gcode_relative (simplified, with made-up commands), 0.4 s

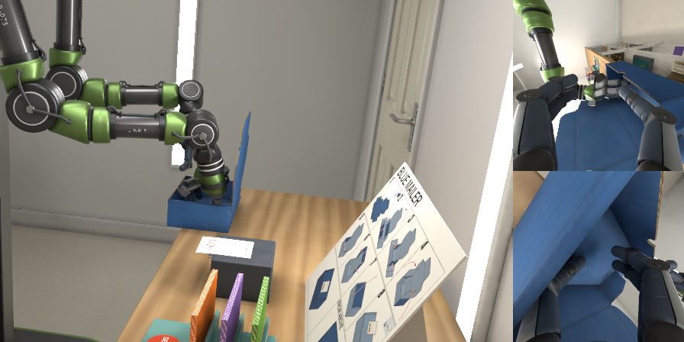R 499 -6 33, -24 59 -77, -71 43 56, 36, tips 0 -27 145, 12 26 147, -12 27 147. L 416 89 131, 4 -97 -23, 21 24 -95, 59, tips 0 39 146, 12 -37 146, -12 -37 147. Base. Camera 722 -1307 503, -7 96 -27, 99 10 9

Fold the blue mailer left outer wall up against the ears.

T1 G91 G1 X-0.3 Y0.2 Z0.2 A0.0 B0.0 C0.0 S60.5
T1 M100 (thumb) 0.0 -1.3 0.0
T2 G91 G1 X-7.4 Y17.9 Z-19.4 A-18.8 B16.9 C12.1 S58.9
